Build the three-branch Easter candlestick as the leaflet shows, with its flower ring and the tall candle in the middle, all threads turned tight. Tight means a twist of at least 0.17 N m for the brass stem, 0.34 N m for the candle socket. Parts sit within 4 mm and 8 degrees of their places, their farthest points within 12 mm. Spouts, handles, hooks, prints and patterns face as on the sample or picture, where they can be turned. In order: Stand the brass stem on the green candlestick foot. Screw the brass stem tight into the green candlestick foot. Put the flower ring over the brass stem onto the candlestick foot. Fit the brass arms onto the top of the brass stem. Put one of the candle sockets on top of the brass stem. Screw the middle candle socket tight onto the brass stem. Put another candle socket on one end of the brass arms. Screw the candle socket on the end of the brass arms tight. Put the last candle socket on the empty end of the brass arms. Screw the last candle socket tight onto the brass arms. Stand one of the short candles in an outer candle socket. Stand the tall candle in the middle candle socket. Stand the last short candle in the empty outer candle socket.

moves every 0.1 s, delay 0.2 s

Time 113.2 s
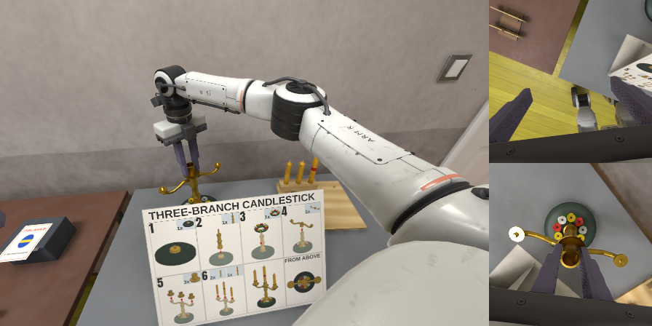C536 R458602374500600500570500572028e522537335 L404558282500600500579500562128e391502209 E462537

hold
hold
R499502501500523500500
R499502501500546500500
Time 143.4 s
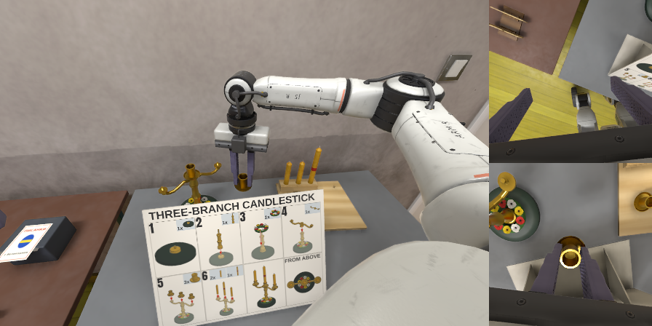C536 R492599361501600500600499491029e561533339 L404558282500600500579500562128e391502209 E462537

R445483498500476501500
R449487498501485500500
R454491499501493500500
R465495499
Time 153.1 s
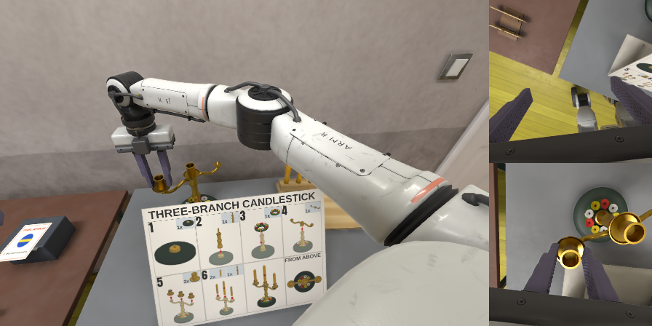C536 R439601359500600500595500533039e507536327 L404557282500600500579500562128e391502209 E462537

R500500500500467500500
R500501500500485500500
R501500500500497500500
R500500500500506500500
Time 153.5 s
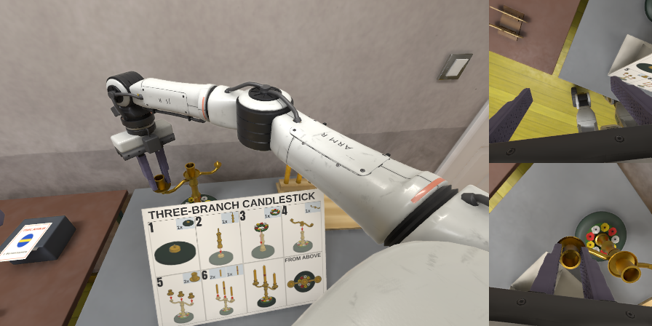C536 R439601359500600500566500575029e507536327 L404557282500600500579500562128e391502209 E462537

R500501500500525500500
R500501500500544500500
R500501500500552500500
R500501500500553500500
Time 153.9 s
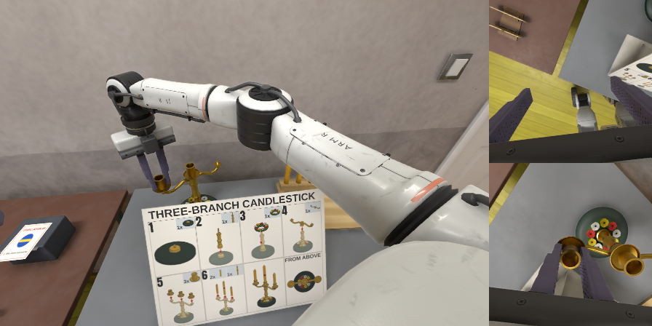C536 R439601359500600500588500547029e507536327 L404557282500600500579500562128e391502209 E462537

R500501500500553500500
R500501500500554500500
R500501500500554500500
R500501500500553500500
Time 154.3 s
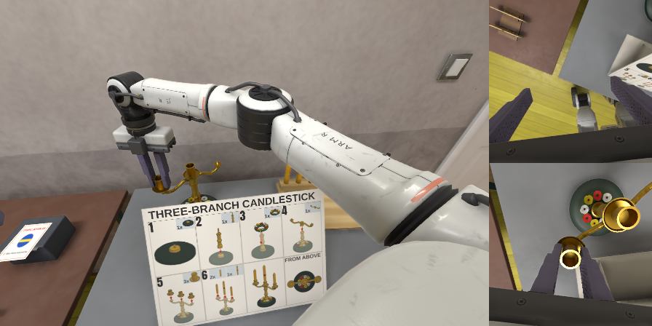C536 R439601359500600500595500468029e507536327 L404557282500600500579500562128e391502209 E462537

R500501500500553500500e499495500
R500501500500554499500
R499501500500554499500
R499501500500553500500
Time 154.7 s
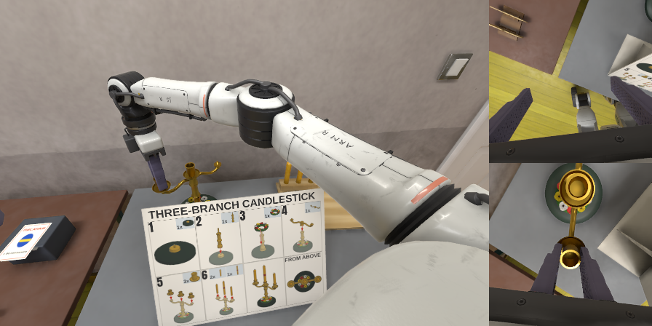C536 R439601359500600500541500409029e507534327 L404557282500600500579500562128e391502209 E462537

R499501501500553500500
R499501501500554500500
R499501501500554500500
R499501501500554500500
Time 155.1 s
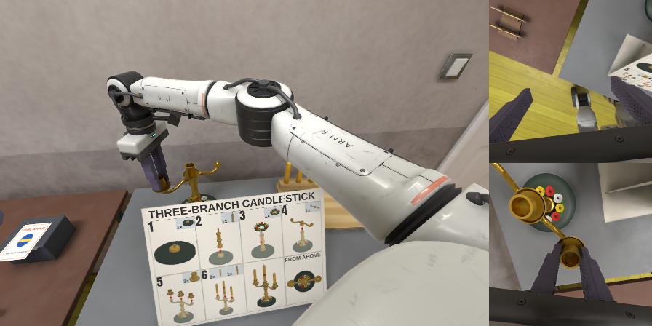C536 R439601359500600499462500408029e507534327 L404557282500600500579500562128e391502209 E462537

R499501501501553500500
R500501501501553499500
R500501502500554499500
R500501502500554499500
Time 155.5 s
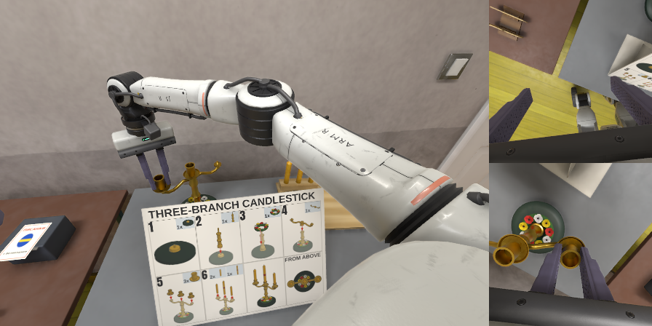C536 R439601358500600499406500465029e507534327 L404557282500600500579500562128e391502209 E462537

R500501502501554499500
R500501502501553499500
R500501501500553499500
R501501501500554499500
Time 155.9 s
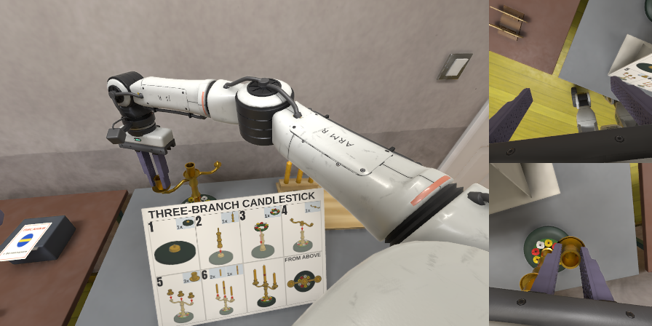C536 R439601359500600500410500544029e507533327 L404557282500600500579500562128e391502209 E462537

R501501501500554499500
R501501501500554499510
R501501501500553499500
R501501501500550499500
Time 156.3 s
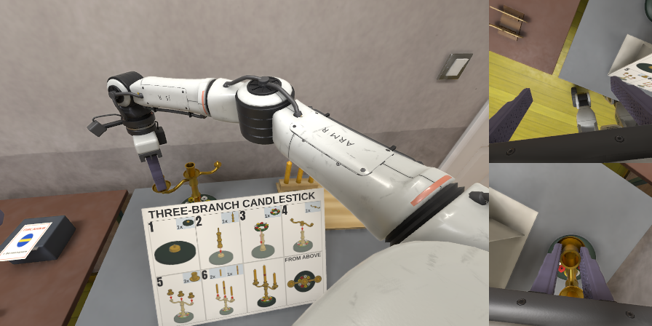C536 R439601359500600500471500596029e507533327 L404557282500600500579500562128e391502209 E462537

R501501501500531499500
hold
R500500499499501500500
hold
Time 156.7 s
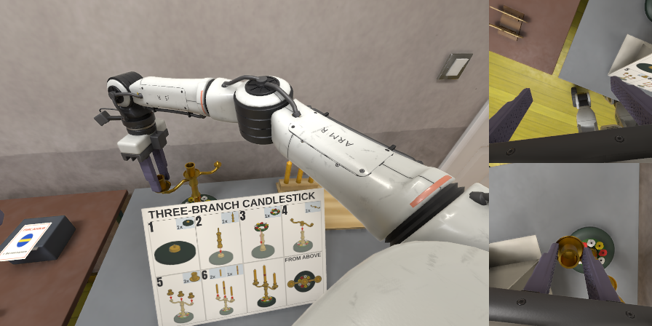C536 R439602359500600500519500598039e507533327 L404557282500600500579500562128e391502209 E462537

R500500499500500500500
hold
hold
hold
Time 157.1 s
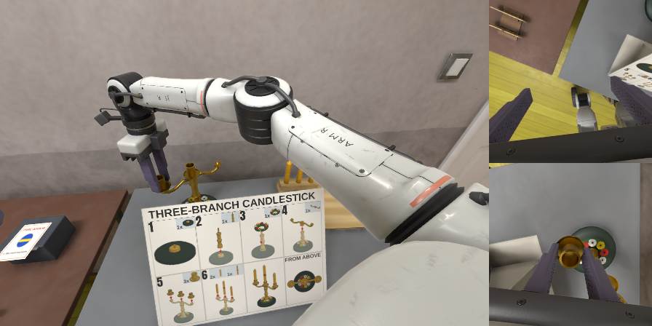C536 R439602359500600500519500598039e507533327 L404557282500600500579500562128e391502209 E462537

R500499500500477500500
R500500500500455500500
R500500500500447500500
R500500501500447500500
R500500500500447500500
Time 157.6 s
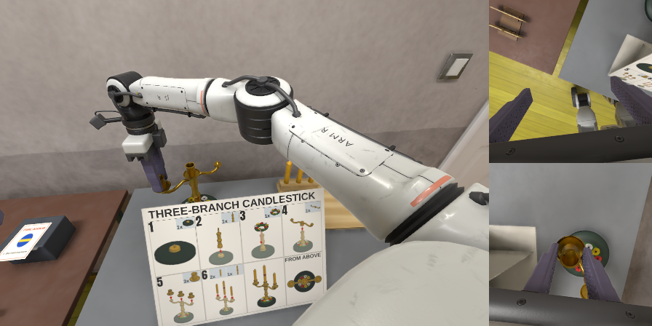C536 R439602359500600500475500597039e507533327 L404557282500600500579500562128e391502209 E462537

R499500500499447500500
R500500500500447500500
R500500500500446501500
R500500500500446500500
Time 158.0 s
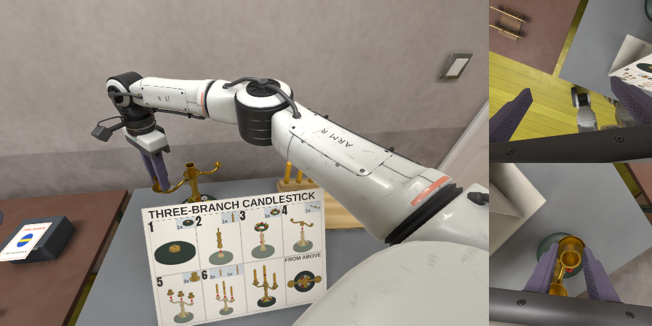C536 R439602359501600499413501549039e507534327 L404557282500600500579500562128e391502209 E462537

R500500500500447500500
R499500500500447500500
R500500501500447500500
R500500500499447500500
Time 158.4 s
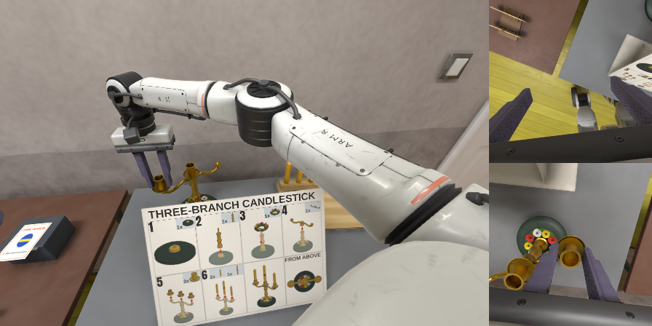C536 R439601359500600500405500469039e507534327 L404557282500600500579500562128e391502209 E462537

R500500500499447500500
R500500500500447500500
R500500500500446500500
R500500500500446500500
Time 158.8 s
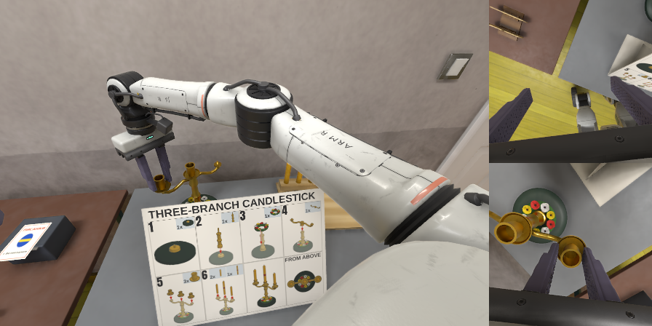C536 R439601359500600500457500410039e507535327 L404557282500600500579500562128e391502209 E462537

R500500500500449500500
R500500500500462500500
R500500500499476500500
R500500500499482500500
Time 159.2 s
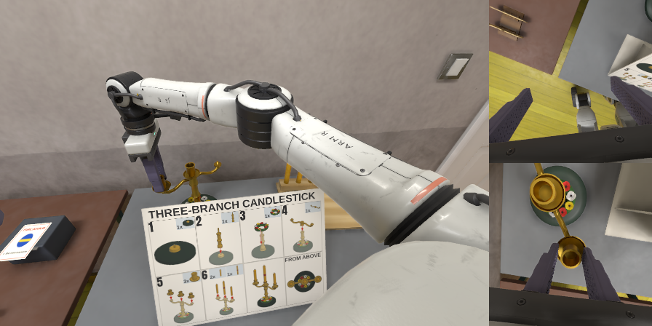C536 R439601359500600500532500405039e507535327 L404557282500600500579500562128e391502209 E462537

R500500500500482500500
R500500500500482500500
R500500500500480500500
R500500500500468500500
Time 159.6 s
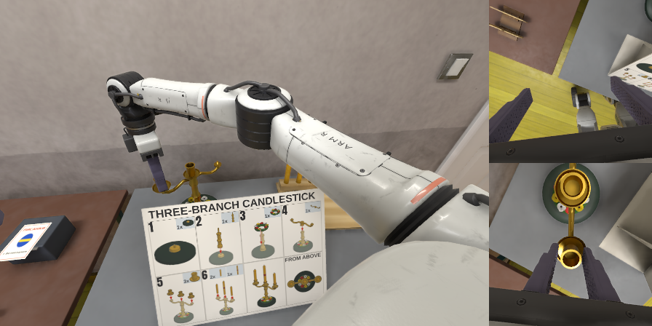C536 R439602359500600500559500419039e507535327 L404557282500600500579500562128e391502209 E462537

R500500500500455500500
R500500500500448500500
R500500500500447500500
R500500500499447500500
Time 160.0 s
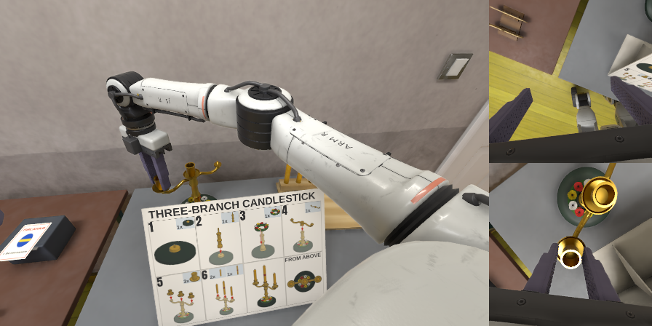C536 R439601359500600500593500462039e507536327 L404557282500600500579500562128e391502209 E462537

R500500500499447500500
R500500500500447500500
R501500500500450500461
R500500500500466500500
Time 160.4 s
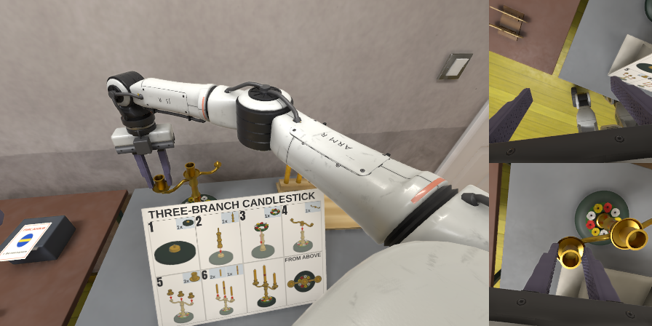C536 R439601359500600500591500541039e507536327 L404557282500600500579500562128e391502209 E462537

R500500500500484500500
R500500500500497500500
R500500500500506500500
R500500500500525500500
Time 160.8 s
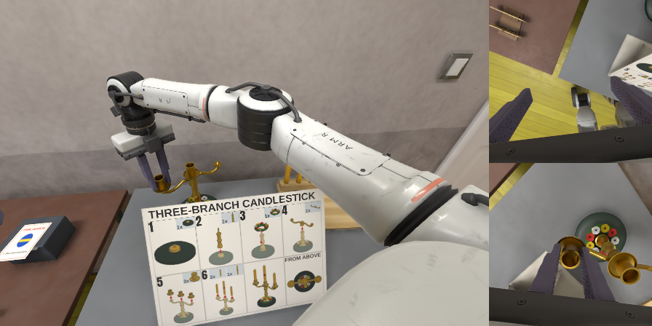C536 R439601359500600500566500575029e507536327 L404557282500600500579500562128e391502209 E462537

R500501500500544500500
R500501500500552500500
R500500500500553500500e500496500
R500501500500554500500
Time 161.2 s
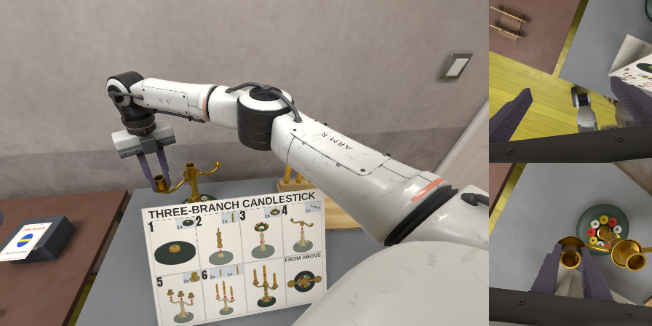C536 R439601359500600500593500538029e507536327 L404557282500600500579500562128e391502209 E462537

R500501500500554500500
R500501500500553499500
R500501500500553499500
R500501500500553500500
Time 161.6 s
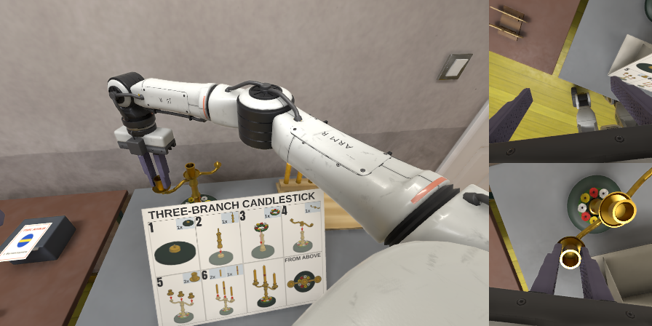C536 R439602359500600500591500458029e507535327 L404557282500600500579500562128e391502209 E462537

R500501500500554499500
R500501500500554499500
R499501500500553500500
R499501500500553500500
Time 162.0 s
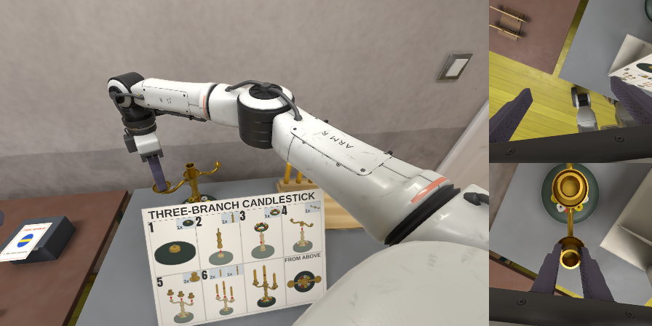C536 R439602359500600500531500405029e507535327 L404557282500600500579500562128e391502209 E462537

R499501501500553500500
R499501501500554500500
R499501501500554500500
R500501501500553500500
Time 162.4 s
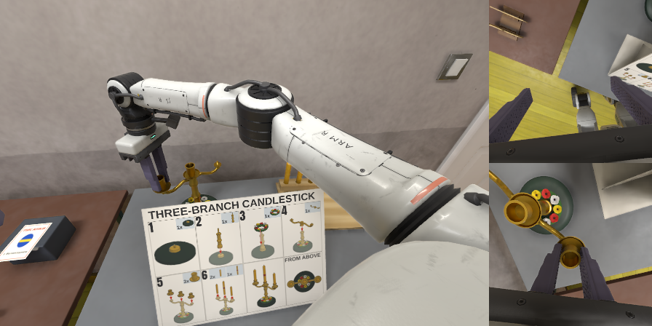C536 R439602359500600500453500412029e507535327 L404557282500600500579500562128e391502209 E462537

R500501501500553500500
R500501501500554500500
R500501501500554500500
R500501501500553499500
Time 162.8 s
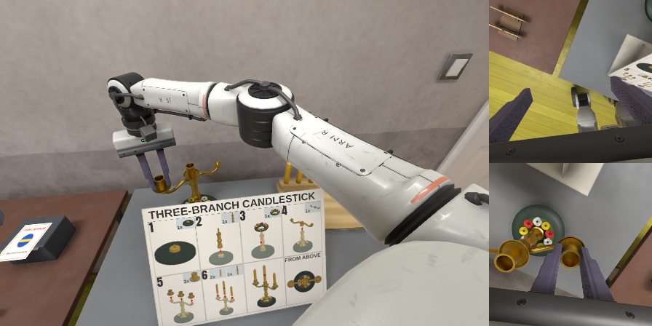C536 R439602358500600500403500474029e507535327 L404557282500600500579500562128e391502209 E462537

R500501501500553499500
R500501501500554500500e499496500
R500501501500554499500
R501501501500554499500
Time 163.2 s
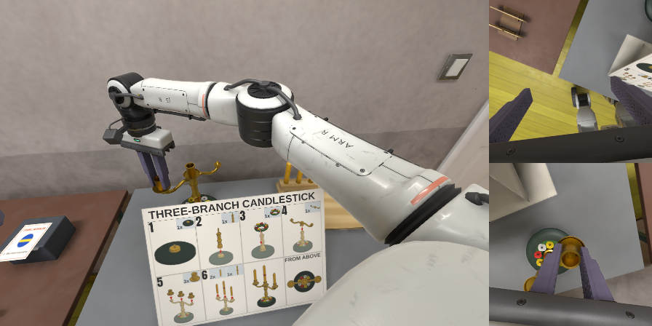C536 R439602358500600500415500553029e507534327 L404557282500600500579500562128e391502209 E462537

R501501501500551499510
R501501501500538499500
R501501501500525499500
R500500500500519500500
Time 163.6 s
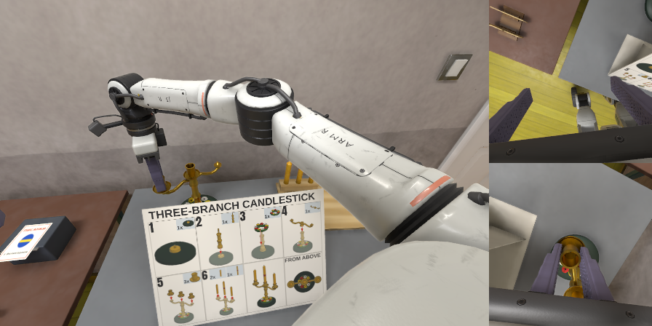C536 R439602359500600500476500597031e507533327 L404557282500600500579500562128e391502209 E462537

R500500499500517500500
R500499500500517500500
R500500500500516500500
R500500500500510500500
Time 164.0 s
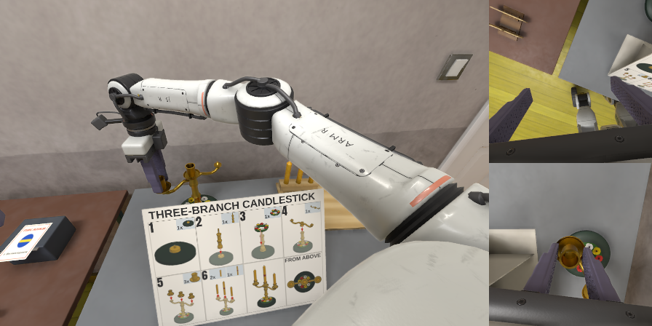C536 R439602359500600500506500600039e507533327 L404557282500600500579500562128e391502209 E462537

hold
hold
R500500500500477500500
R500500500500454500500
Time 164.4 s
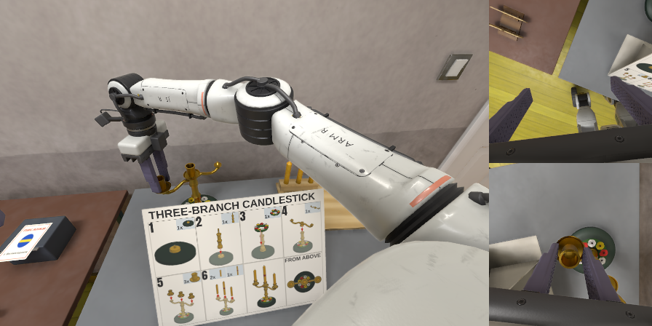C536 R439602359500600500519500598039e507533327 L404557282500600500579500562128e391502209 E462537

R500500500500447500500
R500500500500447500500
R500500500500447500500
R500500500500447500500
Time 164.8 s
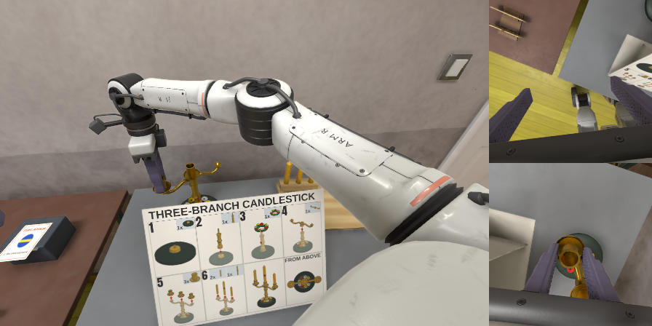C536 R439602359500600500456500590039e507534327 L404557282500600500579500562128e391502209 E462537

R500501500500446500500
R500501500500446500500
R500500500500447500500
R500500500500450500461
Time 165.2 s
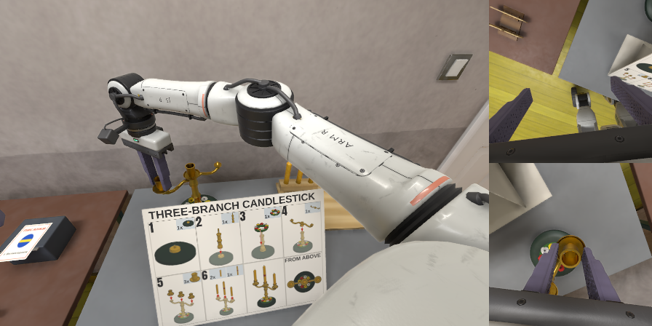C536 R439602359500600500404500529039e507534327 L404557282500600500579500562128e391502209 E462537

R500500500500466500500
R500500500500485500500
R500500500500497500500
R500500500500505500500
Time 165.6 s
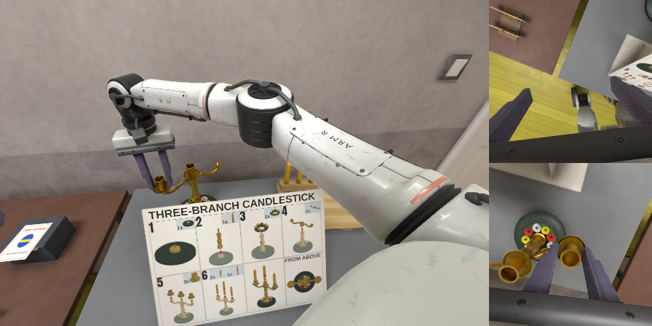C536 R439602359500600500405500469039e507535327 L404557282500600500579500562128e391502209 E462537

R500500500500522500500
R500500500500538500500
R500500500500544500500
R500500500500545500500
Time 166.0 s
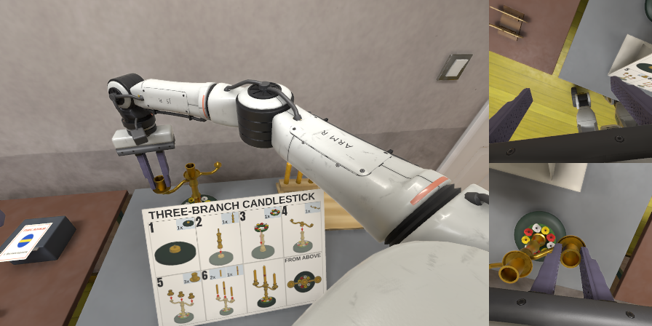C536 R439602359500600500401500490029e507535327 L404557282500600500579500562128e391502209 E462537

R500500500500546500500
R500500500500544500500
R500500500500536500500
R500500500500528500500
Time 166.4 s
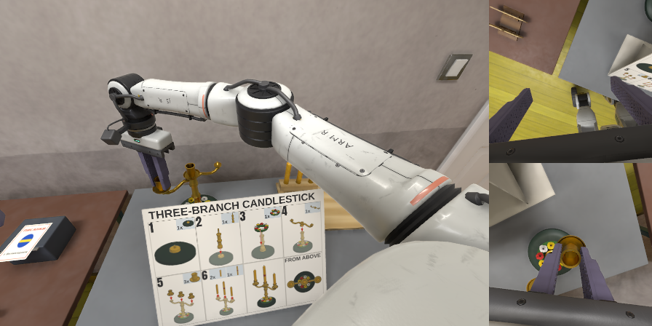C536 R439602359500600500417500555029e507534327 L404557282500600500579500562128e391502209 E462537

R499500500500524500500
R499500500500522500500
R500500500500521500500
R500500501500521500500
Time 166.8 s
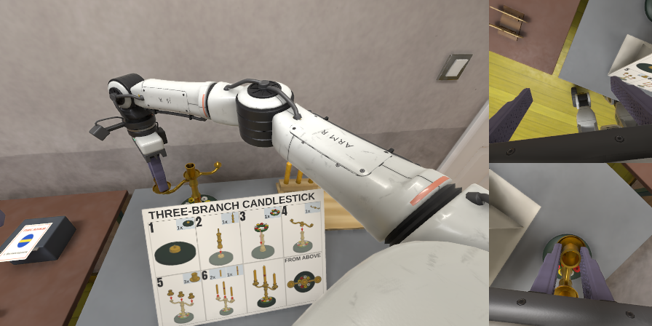C536 R439602359500600500445500584030e507534327 L404557282500600500579500562128e391502209 E462537

R500500501500519500500
R500500500500517500500
R500500501500517500500
R500500501500517500500
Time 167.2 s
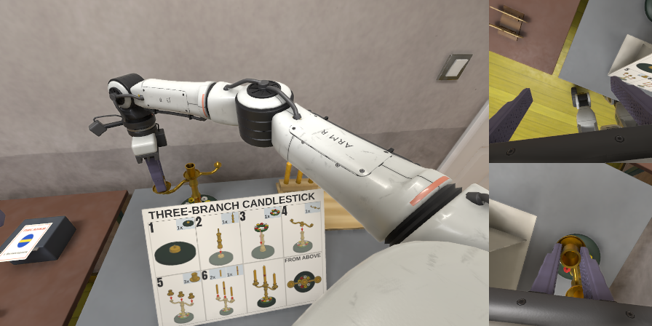C536 R439602359500600500469500595029e507534327 L404557282500600500579500562128e391502209 E462537

R500500501500515500500
R500500501500513500500
hold
hold
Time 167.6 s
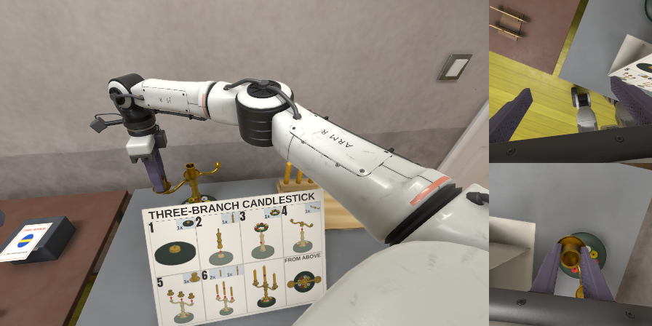C536 R439602359500600499488501599029e507534327 L404557282500600500579500562128e391502209 E462537

R499500501500503500500
hold
hold
R499500501501503500517
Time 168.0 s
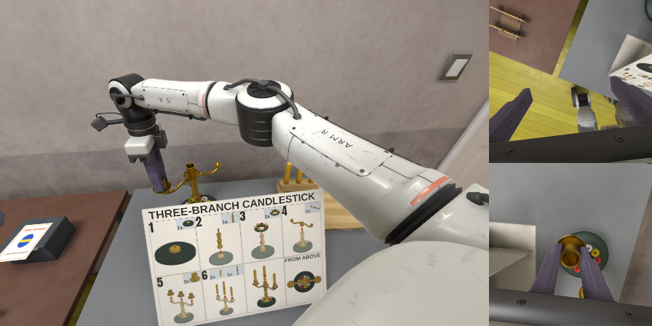C536 R439602359500600499491501600029e507534327 L404557282500600500579500562128e391502209 E462537

hold
R499500501500502500500
hold
hold
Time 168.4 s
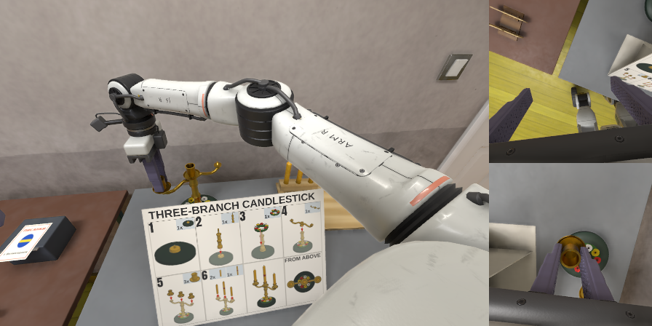C536 R439602359500600500492500600033e507534327 L404557282500600500579500562128e391502209 E462537

hold
hold
hold
R500490500500498500500
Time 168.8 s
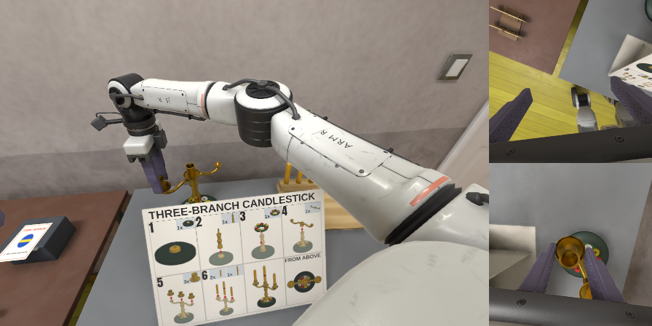C536 R439602359500600500494500600046e507534327 L404557282500600500579500562128e391502209 E462537

R502478500500494500500
R507466501500489500500e507478500
R516462502500483500500e516477506
R534472506500476500500e538481517
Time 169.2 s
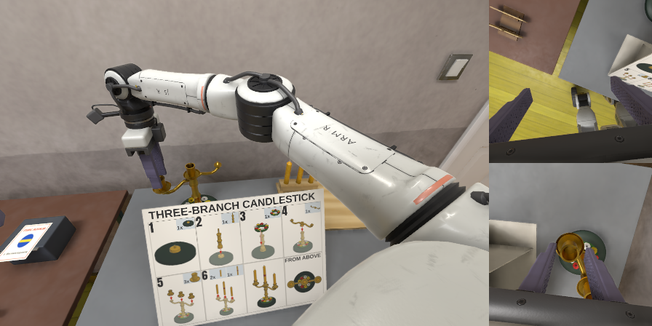C536 R440594359500600500484500599046e508529327 L404557282500600500579500562128e391502209 E462537

R551488509500471500500e556490525
R559501510499467500500e563498523
R559509509499464500500
R558515508499463499500
